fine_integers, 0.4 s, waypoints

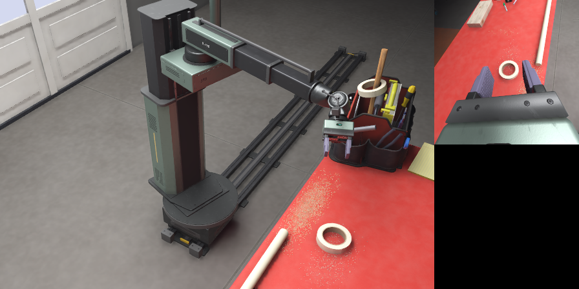R 892 -120 276, 57 -71 -42, -78 -62 -2, 56. Base. Camera 1522 -1159 1233, -60 51 -62, 65 76 -1
89164,-11958,27590,20843,-10183,13473,5566,0,0,0

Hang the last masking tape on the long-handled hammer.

94105,-20197,27365,20402,-10785,12930,5566,1,14,0
